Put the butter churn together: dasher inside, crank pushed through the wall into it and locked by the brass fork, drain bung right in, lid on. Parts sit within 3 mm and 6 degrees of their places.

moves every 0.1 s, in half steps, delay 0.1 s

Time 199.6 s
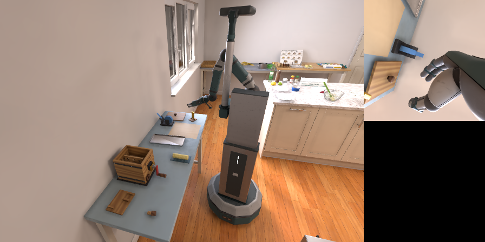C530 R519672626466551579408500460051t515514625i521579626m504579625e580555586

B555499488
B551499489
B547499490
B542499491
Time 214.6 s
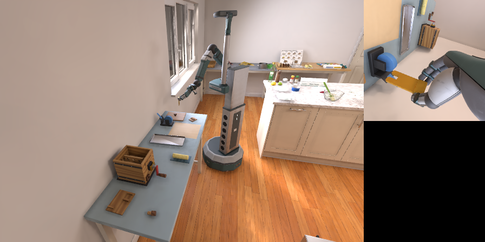C530 R487663648413549511487499401030t515524624i522568625m504569625e572560699

B435506411
B434506412
B434506414
B435506413
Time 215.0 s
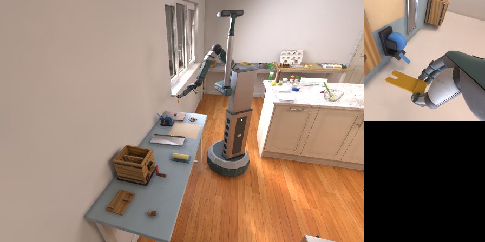C530 R486663665420549535459499409030t515524624i522568625m504569625e583560688

B436506414
R500500502 B437506416
B437506417
B439505420
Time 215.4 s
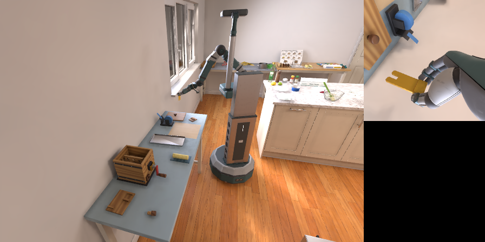C530 R489663680432549554437499422030t515524624i522568625m504569625e589560677

B441505423
B444505424
B445505426
B448504432
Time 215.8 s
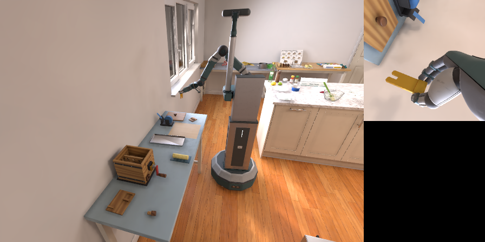C530 R495663692446549569421499439030t515524624i522568625m504569625e592560666

B451504437
Rt502513497m500495498 B454504441
R500500502 B457503445
B460503451
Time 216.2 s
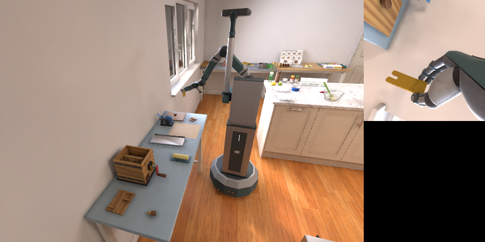C530 R502663701460549577411499455029t516524624i522568625m504568625e592560657

B464502456
R500498500 B468502462
B472502468
R500500500 B476501473
